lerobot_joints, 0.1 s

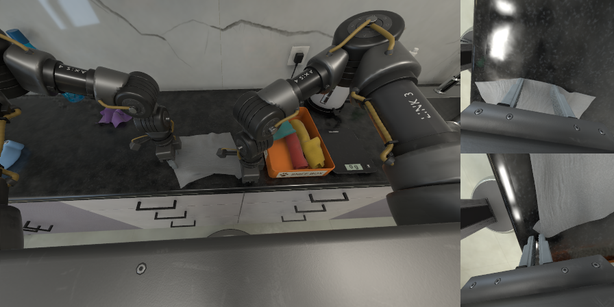R joints 100 7 -109 129 -69 -3 120, 357 -73 14, 0 1 -100, 100 0 0, 8. L joints 105 26 -119 119 -65 1 -83, 447 194 14, 0 0 -100, 99 11 0, 53. Torso joints 689. Base. Head -3 56. Camera 120 -4 522, 56 -3 -83, -5 -100 0
{"right_j1.pos": 100.2, "right_j2.pos": 6.8, "right_j3.pos": -109.0, "right_j4.pos": 128.6, "right_j5.pos": -69.4, "right_j6.pos": -3.3, "right_j7.pos": 119.5, "right_grip.pos": 7, "left_j1.pos": 104.7, "left_j2.pos": 26.1, "left_j3.pos": -118.7, "left_j4.pos": 119.4, "left_j5.pos": -64.6, "left_j6.pos": 1.2, "left_j7.pos": -83.4, "left_grip.pos": 49, "t1.pos": 688.8, "forward.pos": 0.0, "left.pos": 0.0, "turn_left.pos": 0.0, "pan.pos": -3.1, "tilt.pos": 56.1}

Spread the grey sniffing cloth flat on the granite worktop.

{"right_j1.pos": 100.5, "right_j2.pos": 6.9, "right_j3.pos": -108.9, "right_j4.pos": 128.4, "right_j5.pos": -69.5, "right_j6.pos": -2.3, "right_j7.pos": 118.9, "right_grip.pos": 8, "left_j1.pos": 105.0, "left_j2.pos": 26.1, "left_j3.pos": -118.7, "left_j4.pos": 119.2, "left_j5.pos": -64.8, "left_j6.pos": 1.6, "left_j7.pos": -83.2, "left_grip.pos": 49, "t1.pos": 688.6, "forward.pos": 0.0, "left.pos": 0.0, "turn_left.pos": 0.0, "pan.pos": -3.1, "tilt.pos": 56.1}
